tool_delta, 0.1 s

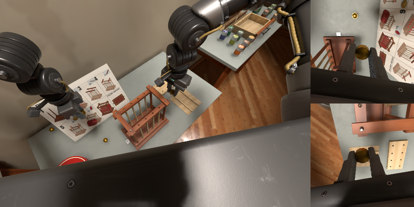R 79 474 322, -1 100 0, -78 0 62, 24. L -309 478 217, 0 100 0, -49 0 87, 26. Base. Head -11 61. Camera 1575, 0 88 48, 100 0 0

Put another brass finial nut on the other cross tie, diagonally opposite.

R515510503500500452476 L446482499500500482474 B500500500
